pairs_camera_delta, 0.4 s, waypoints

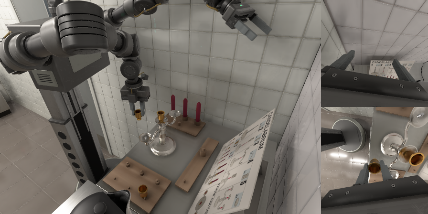R -97 24 794, 5 84 54, 98 7 -21, 31. L 323 -241 589, 61 75 -24, -72 40 -57, 110. Camera 1507, -5 -84 -54

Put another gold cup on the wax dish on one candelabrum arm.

R: position x=+67 y=-43 z=+18 rotation rx=-2.1 ry=-34.0 rz=-22.1 grip=-31 | L: position x=+0 y=+0 z=+0
